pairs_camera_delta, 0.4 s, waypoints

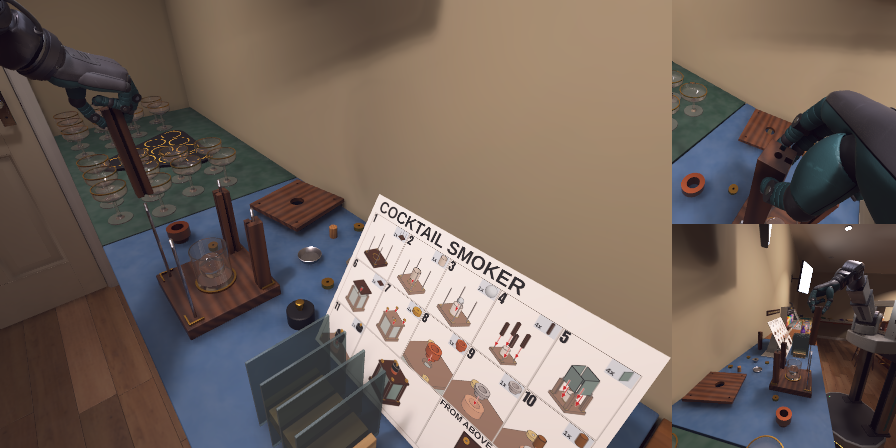R -368 -178 643, -14 59 79, 71 -50 50, 23, tips 16 29 122, 22 69 122, 6 65 124, -8 28 64, -17 31 56. Base. Camera 1457, -2 -83 -56

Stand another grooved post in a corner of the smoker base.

position x=+0 y=+13 z=+12 rotation rx=+2.4 ry=-3.1 rz=+2.9 grip=-15 thumb thumb_x=-1 thumb_y=+25 thumb_z=-10 index index_x=+0 index_y=-4 index_z=-1 middle middle_x=-1 middle_y=-23 middle_z=-11 ring ring_x=+0 ring_y=+1 ring_z=-1 little little_x=+1 little_y=+0 little_z=+1 | base forward=+0 left=+0 turn_left=+0.0
